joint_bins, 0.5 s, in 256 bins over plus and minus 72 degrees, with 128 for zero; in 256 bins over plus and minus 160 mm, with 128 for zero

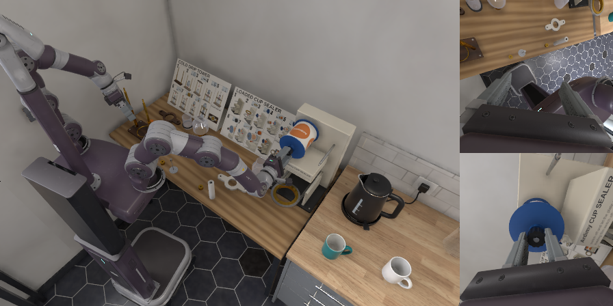R joints 68 35 63 49 -60 -72 -81, 434 -628 346, 98 -22 0, -7 -32 -95, 34. L joints -13 -7 -1 142 37 43 129, 278 45 438, 6 -43 -90, -62 -73 30, 94. Torso joints 917. Base. Camera -413 -777 1352, 57 28 -77, 44 -90 -1

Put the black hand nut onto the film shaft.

128 134 112 143 130 125 226 56 128 128 128 128 128 128 128 255 128 128 128 128
